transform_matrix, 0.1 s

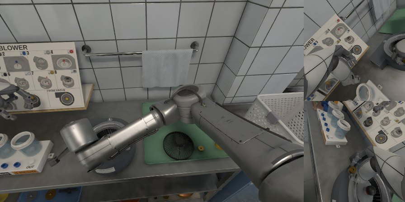R 453 257 115, 0 -1 -100, 76 65 -1, 24, tips 15 30 134, 26 70 136, 7 69 136, -11 47 60. L 530 437 278, 0 0 -100, -94 34 0, 40, tips 14 -22 134, 25 -79 135, 7 -79 135, -11 -43 71. Base. Camera 137 -3 663, 72 -7 -69, -9 -100 0
right matrix: -0.648 0.762 0.000 0.453 0.762 0.648 -0.011 0.257 -0.008 -0.007 -1.000 0.115; gripper: 0.024; thumb: 0.015 0.030 0.134; index: 0.026 0.070 0.136; middle: 0.007 0.069 0.136; ring: -0.011 0.047 0.060
left matrix: -0.341 -0.940 0.001 0.530 -0.940 0.341 -0.002 0.437 0.001 -0.002 -1.000 0.278; gripper: 0.040; thumb: 0.014 -0.022 0.134; index: 0.025 -0.079 0.135; middle: 0.007 -0.079 0.135; ring: -0.011 -0.043 0.071
base: 0.000 0.000 0.000

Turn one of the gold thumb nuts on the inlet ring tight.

right matrix: -0.903 0.429 -0.007 0.453 0.429 0.903 -0.002 0.256 0.006 -0.005 -1.000 0.117; gripper: 0.032; thumb: 0.015 0.027 0.134; index: 0.025 0.076 0.135; middle: 0.007 0.076 0.135; ring: -0.011 0.046 0.066
left matrix: -0.341 -0.940 0.001 0.530 -0.940 0.341 -0.001 0.437 0.001 -0.001 -1.000 0.278; gripper: 0.041; ring: -0.011 -0.044 0.071
